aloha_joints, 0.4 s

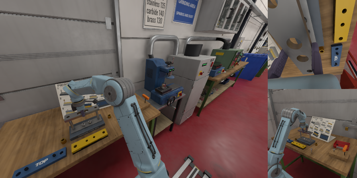R joints 1 30 30 83 -40 84 -83, 573 167 150, 0 0 -100, -100 1 0, 54. Torso joints 450. Base. Camera 16 134 585, 73 -49 -48, -56 -83 0
[0.020, 0.528, 0.522, 1.452, -0.691, 1.463, -1.452, 0.74, 0.450, 0.000, 0.000, 0.000]

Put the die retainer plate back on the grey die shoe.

[0.023, 0.536, 0.520, 1.526, -0.670, 1.344, -1.390, 0.61, 0.450, 0.000, 0.000, 0.000]
